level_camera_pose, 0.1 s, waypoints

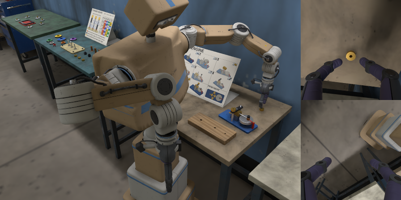R 11 637 544, 0 100 0, -1 0 100, 80, tips 0 -49 146, 0 48 147. L 585 886 1238, 0 100 0, 61 0 79, 35, tips 0 26 146, 0 -25 146. Base. Camera 1794, -4 55 83, 100 7 0
R503659386500600500499500600080t500500500i500500500 L646722559500600500561500579035t500500500i500500500 B500500500

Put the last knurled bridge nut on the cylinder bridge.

R503659386500600501499499600082i500501500 L646727560500600499562501578035i500500501
